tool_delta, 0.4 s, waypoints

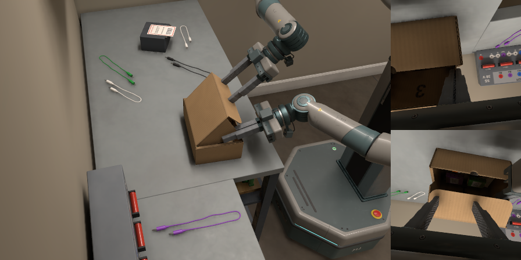R 117 809 907, -70 70 -14, 20 0 -98, 80. L 102 878 759, -93 31 -20, 22 2 -98, 2. Base. Camera 983, 0 74 67, 100 -1 0

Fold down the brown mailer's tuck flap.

R503500506500500500500 L500500500499500500498 B500500500
